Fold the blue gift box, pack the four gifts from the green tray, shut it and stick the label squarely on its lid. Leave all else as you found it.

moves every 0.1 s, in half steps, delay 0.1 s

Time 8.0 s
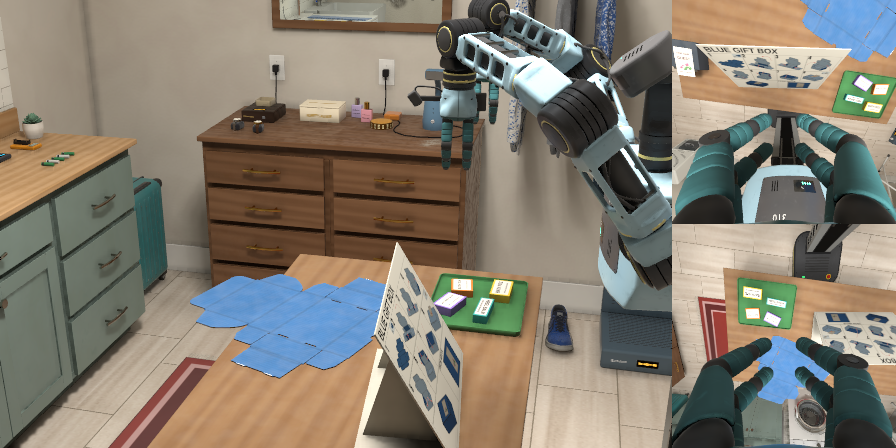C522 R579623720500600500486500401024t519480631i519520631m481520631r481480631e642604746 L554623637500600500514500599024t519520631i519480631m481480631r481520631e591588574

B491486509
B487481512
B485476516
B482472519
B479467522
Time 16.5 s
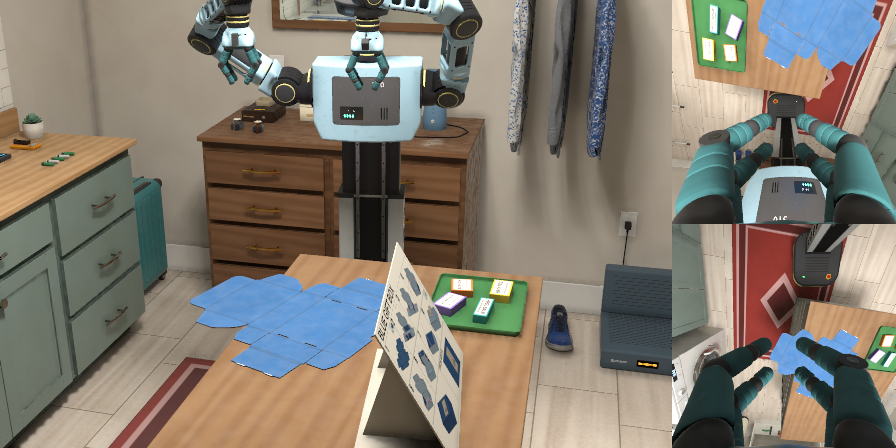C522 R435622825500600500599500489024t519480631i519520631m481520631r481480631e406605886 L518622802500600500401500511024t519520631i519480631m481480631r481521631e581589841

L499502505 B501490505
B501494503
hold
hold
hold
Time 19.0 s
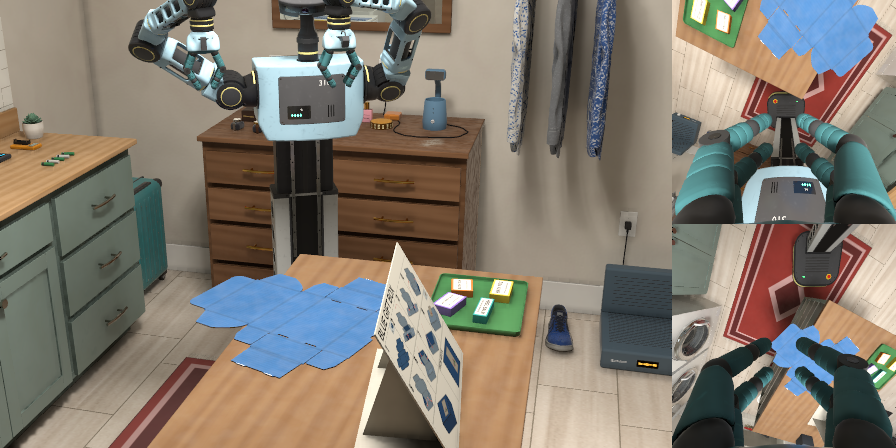C522 R412622808500600500598500522024t519480631i519520631m481520631r481480631e363605854 L498622813500600500402500478024t519520631i519480631m481480631r481521631e543589871

B492439557
B492441555
B492444552
B492448547
B493454542
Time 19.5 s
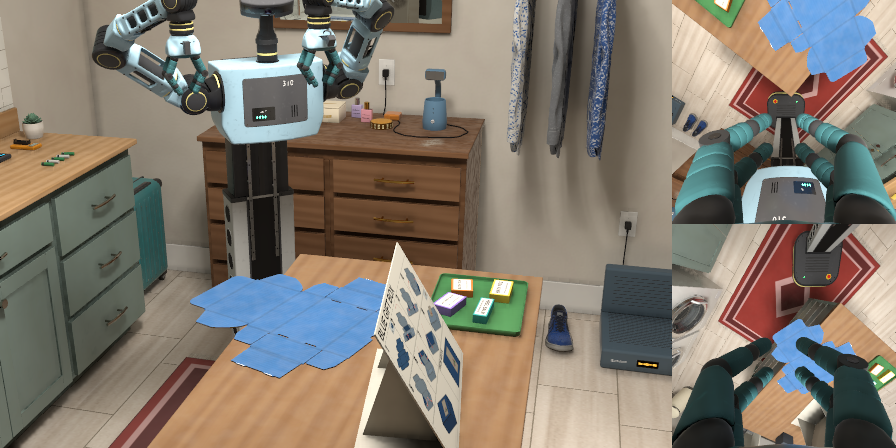C522 R403622794500600500591500541024t519480631i519520631m481520631r481480631e347605831 L486623816500600500409500459024t519520631i519480631m481480631r481521631e520589882

B494460537
B495467531
B495475524
B497483516
B498490509
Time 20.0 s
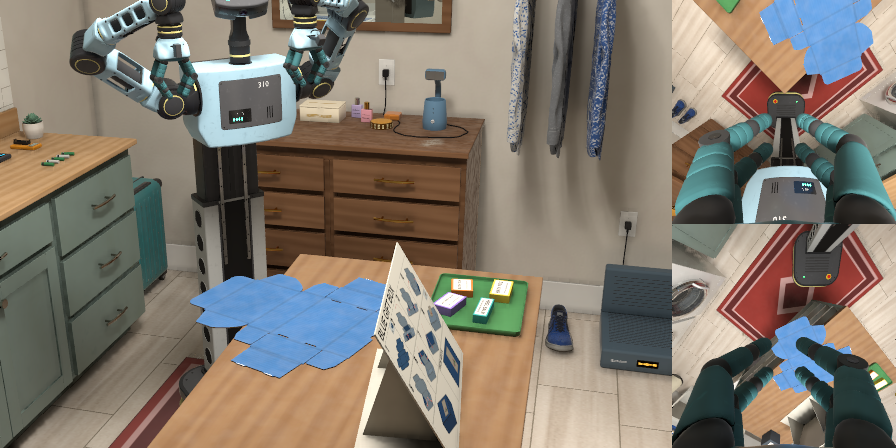C522 R399622785500600500586500551024t519480631i519520631m481520631r481480631e340604817 L479623816500600500414500449024t519520631i519480631m481480631r481521631e507589886

B500495504
B503493504
B508486508
B512478513
B516470517
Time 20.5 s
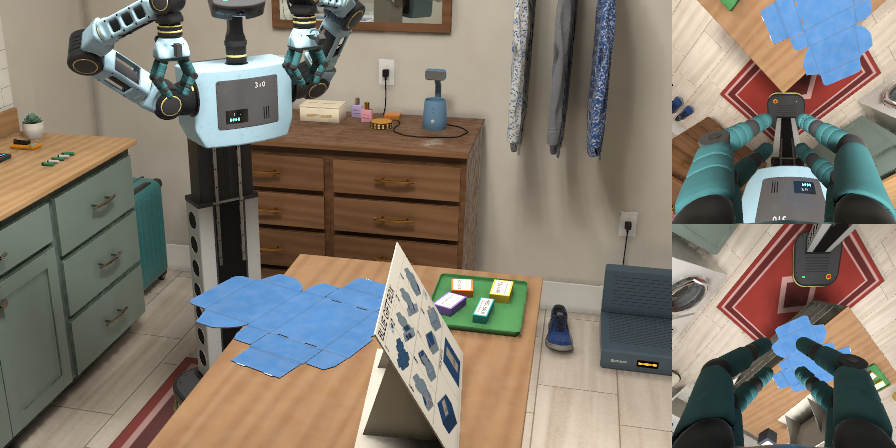C522 R399622783500600499585500553024t519480631i519520631m481520631r481480631e338605810 L479622815500600500415500447024t519520631i519480631m481480631r481521631e503589882

B519463521
B523457525
B526452529
B529447532
B531444534
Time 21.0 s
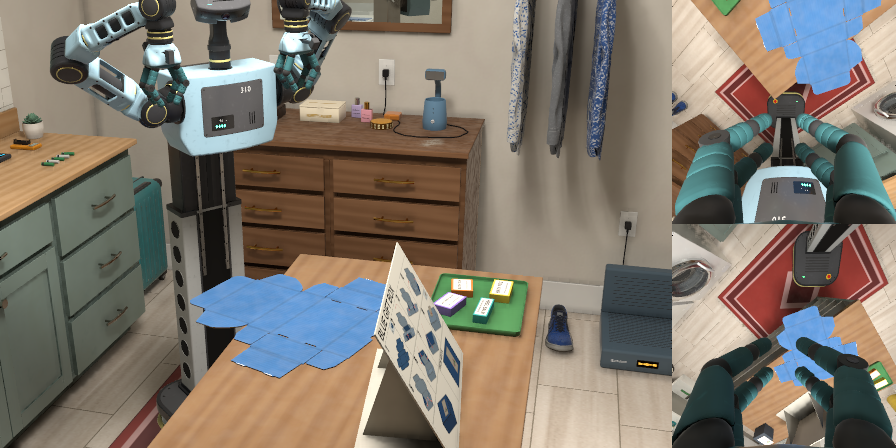C522 R397622759500600500580500560024t519480631i519520631m481520631r481480631e334605780 L473622799500600500420500440024t519520631i519480631m481480631r481521631e492589868

B533441535
B534439536
B534438537
B534438536
B533439536
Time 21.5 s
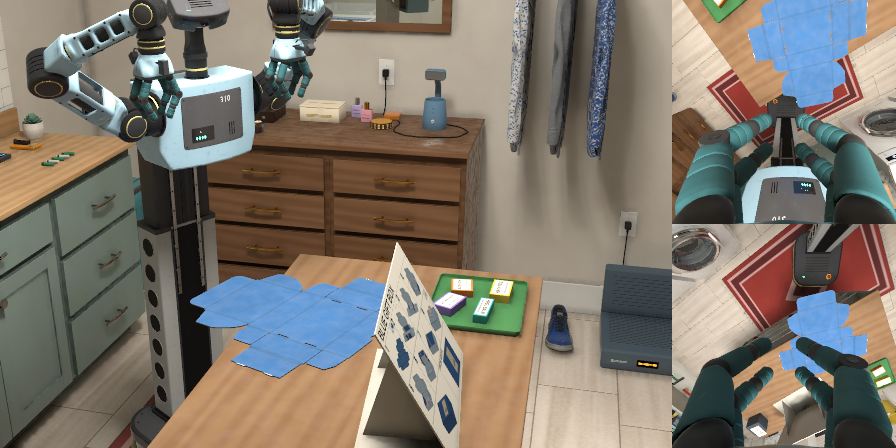C522 R399622726500600500572500570024t519480631i519520631m481520631r481480631e334605739 L469623775500600500428500430024t519520631i519480631m481480631r481521631e479589846

B532442535
B530445533
B528449530
B525454527
B521460523
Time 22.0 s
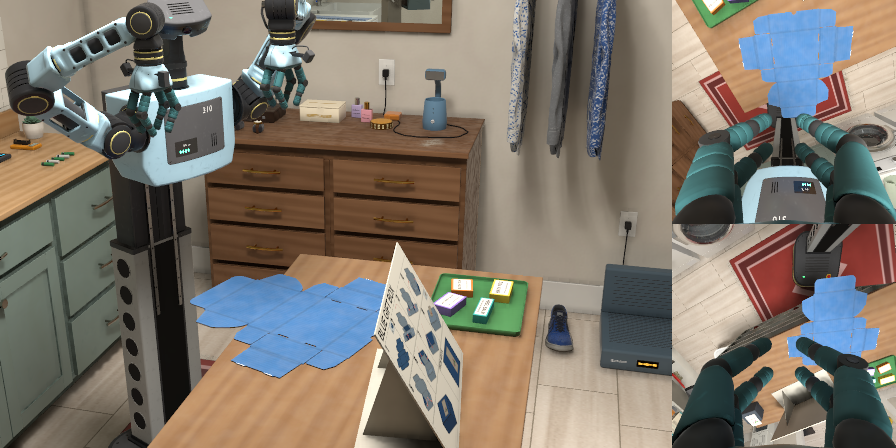C522 R403622698500600500564500577024t519480631i519520631m481520631r481480631e337605709 L468622755500600500436500423024t519520631i519480631m481480631r481521631e471589830

B518466519
B514473516
B510481512
B506489507
hold
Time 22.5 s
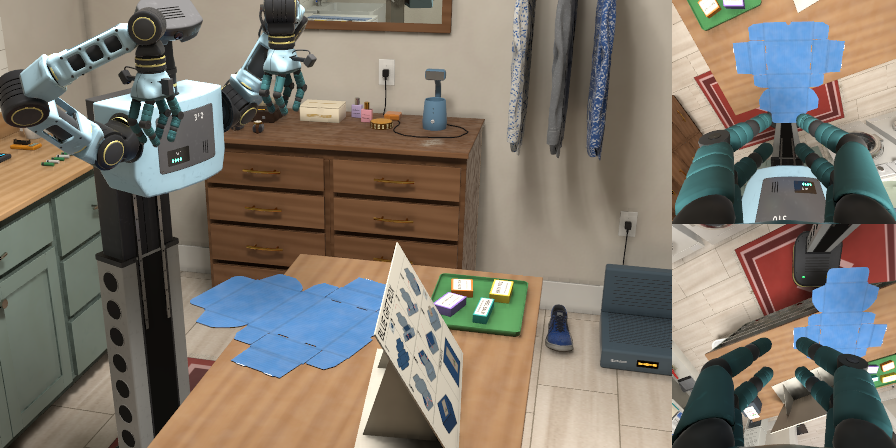C522 R408622682500600500558500581024t519480631i519520631m481520631r481480631e340605688 L469622742500600501441500419024t519520631i519480631m481480631r481521631e467588818

hold
hold
hold
hold
hold
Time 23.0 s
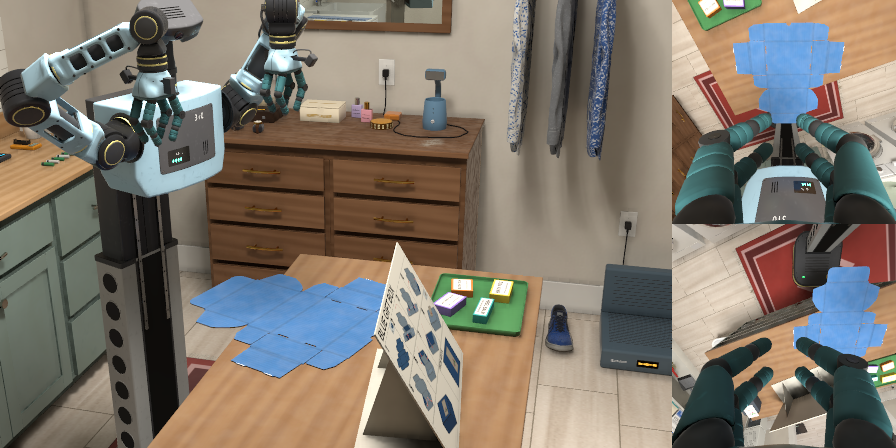C522 R408622682500600500558500581024t519480631i519520631m481520631r481480631e341605686 L469622742500600500442500419024t519520631i519480631m481480631r481521631e466589816

hold
hold
hold
L499502505
L501506497498500504500
